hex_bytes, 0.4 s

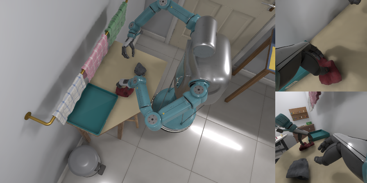R 71 1322 863, 32 55 -77, -87 -15 -47, 27, tips 15 26 124, 21 67 125, 4 68 125. L 37 1370 627, 4 100 -1, 95 -4 -32, 40, tips 15 -19 124, 21 -74 126, 4 -75 126. Base. Camera 2213, 9 91 40, 100 -10 0

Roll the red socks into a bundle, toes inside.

800800800800800800B8580080080080080080080080080080C8067E792A80280596B7FF7F880E800800800800800800800800800
